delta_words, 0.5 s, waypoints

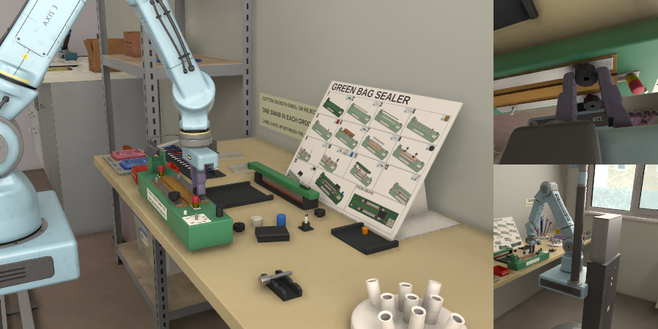R -106 335 998, 0 100 0, 43 0 -90, 23. Base. Camera 417, 0 28 96, 100 0 0

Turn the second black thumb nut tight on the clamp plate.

R right 12 down 2 cw 63 close 23 B500500500
